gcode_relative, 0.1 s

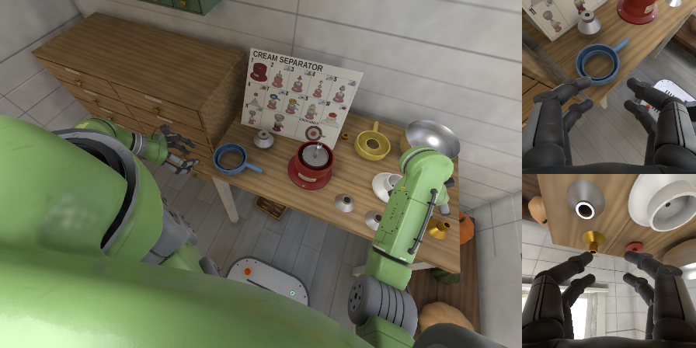R 509 -347 141, 24 -56 -79, 92 39 0, 41, tips 18 -29 146, 18 29 147, -18 29 146, -18 -29 146. L 355 393 153, 47 -49 -73, -72 -69 -1, 47, tips 18 31 147, 18 -31 147, -18 -31 147, -18 31 147. Base. Camera 92 27 736, 44 19 -88, 40 -92 0

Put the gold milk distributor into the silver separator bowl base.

T1 G91 G1 X-1.3 Y-19.7 Z-8.6 A-0.1 B-0.1 C-2.8 S41.9
T2 G91 G1 X0.0 Y0.0 Z0.0 A0.0 B0.0 C0.0 S47.0
